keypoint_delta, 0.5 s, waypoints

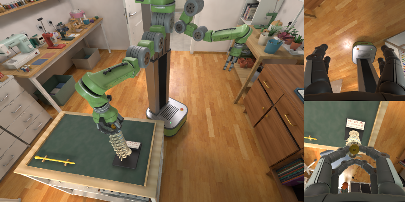R -205 525 334, 1 100 1, 100 -1 2, 18, tips 18 -16 147, 18 17 146, -18 5 142, -18 -6 142. L 601 637 977, 0 100 0, -63 0 -78, 126, tips 18 74 147, 18 -74 147, -18 -74 147, -18 74 147. Base. Camera 877, -4 72 69, 100 6 0

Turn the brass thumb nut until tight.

R484500511528499520472499477t500513495i500483493m500494497r500505498 L500500500 B500500500
